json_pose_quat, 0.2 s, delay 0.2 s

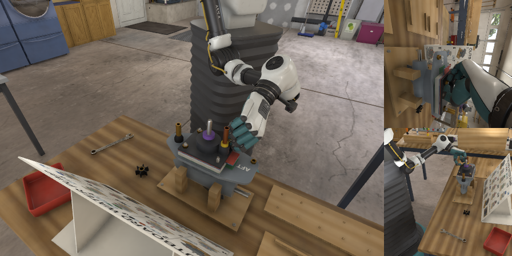R 467 -343 200, -31 -65 -69, 90 -43 -1, 3, tips 17 33 107, 19 58 109, 6 43 74, -10 40 66, -21 39 60. Base. Camera 797 -609 562, -71 35 -61, 44 90 1
{"arm": {"position": [0.467, -0.343, 0.200], "rotation": [0.206, 0.778, 0.492, -0.332], "gripper": 0.003, "thumb": [0.017, 0.033, 0.107], "index": [0.019, 0.058, 0.109], "middle": [0.006, 0.043, 0.074], "ring": [-0.010, 0.040, 0.066], "little": [-0.021, 0.039, 0.060]}, "base": [0.000, 0.000, 0.000]}

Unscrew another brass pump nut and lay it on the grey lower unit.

{"arm": {"position": [0.472, -0.344, 0.200], "rotation": [0.305, 0.569, 0.724, -0.244], "gripper": 0.000, "thumb": [0.019, 0.047, 0.099], "index": [0.021, 0.046, 0.100], "middle": [0.006, 0.043, 0.069], "ring": [-0.009, 0.040, 0.061], "little": [-0.020, 0.039, 0.056]}}
